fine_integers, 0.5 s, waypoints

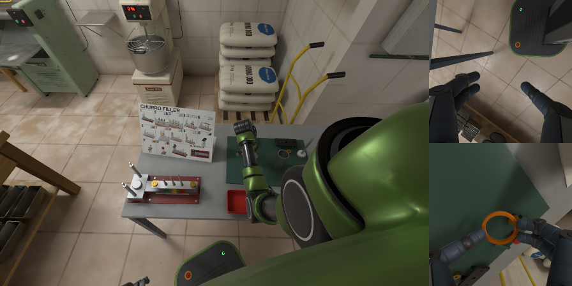R 496 -447 892, 31 -16 -93, 93 25 27, 45, tips 0 -31 129, 12 32 131, -12 31 131. L 139 216 893, 27 -2 -96, -96 7 -27, 70, tips 0 44 145, 12 -43 147, -12 -43 147. Base. Head -28 54. Camera 95 -34 1731, 51 -27 -81, -47 -88 0
49642,-44731,89155,17259,21836,953,4493,0,-3056,12867,1152,3154,13112,-1152,3142,13110,13862,21619,89260,-19975,21554,-2982,6971,0,4391,14528,1152,-4290,14652,-1151,-4290,14652,0,0,0,-4874,9494

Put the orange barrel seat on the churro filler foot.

52448,-30489,94484,21560,14914,6220,2977,0,-1357,12068,1151,1802,12612,-1151,1791,12610,13857,21604,89261,-19966,21547,-3001,7035,0,4366,14530,1152,-4328,14653,-1151,-4328,14653,-2,-3,-1,-4872,9494
